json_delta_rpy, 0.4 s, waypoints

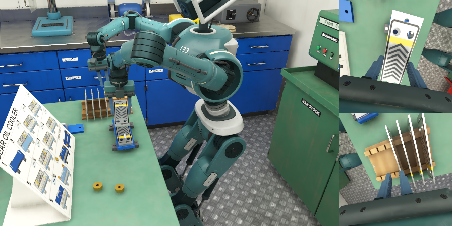R 413 -218 117, -9 11 -99, 99 -10 -10, 18. L 371 50 122, 1 -1 -100, -100 8 -1, 55. Base. Camera 457 1102 750, -22 -82 -52, -97 25 2

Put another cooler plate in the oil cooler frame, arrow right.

{"right": {"position": {"x": 5.1, "y": -9.3, "z": -33.3}, "rotation": {"roll": -6.0, "pitch": -5.4, "yaw": 5.9}}, "left": {"position": {"x": -1.7, "y": 3.7, "z": -29.1}, "rotation": {"roll": 0.0, "pitch": -0.1, "yaw": 4.0}, "grip": 0.45}, "base": {"forward": -0.1, "left": 0.0, "turn_left": 0.0}}
